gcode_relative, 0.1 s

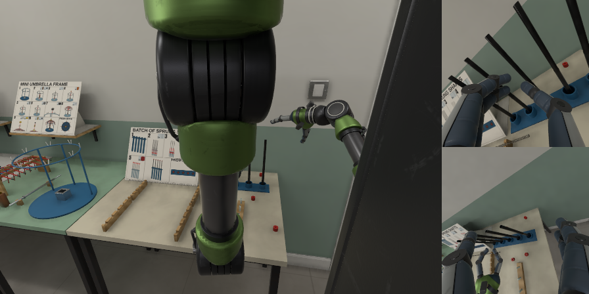R 728 74 1061, 68 34 -65, -1 -88 -47, 126, tips 0 -75 146, 12 74 147, -12 74 147. L 705 309 904, 98 12 -14, -1 -71 -71, 16, tips 0 17 145, 12 -16 147, -12 -16 147. Base. Camera -180 155 1364, 89 21 -40, 22 -97 -2

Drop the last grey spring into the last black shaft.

T1 G91 G1 X0.2 Y0.3 Z-0.2
T2 G91 G1 X-2.8 Y14.5 Z-16.6 A4.8 B4.6 C-1.9 S15.5
